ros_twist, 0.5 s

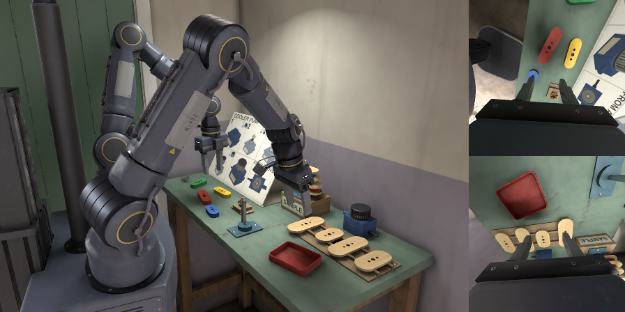R 512 -75 127, 24 3 -97, -13 99 0, 64. L 378 282 135, 0 0 -100, 93 38 0, 50. Base. Camera 68 -819 528, 32 90 -29, 94 -34 -2

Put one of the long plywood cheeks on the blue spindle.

right_twist: {linear: {x: 0.098, y: 0.124, z: -0.131}, angular: {x: 0.03, y: -0.15, z: 0.10}}
right_gripper: {position: 0.064}
left_twist: {linear: {x: -0.032, y: 0.103, z: -0.161}, angular: {x: 0.01, y: -0.01, z: -0.74}}
left_gripper: {position: 0.050}
cmd_vel: {linear: {x: 0.000, y: 0.000}, angular: {z: 0.000}}
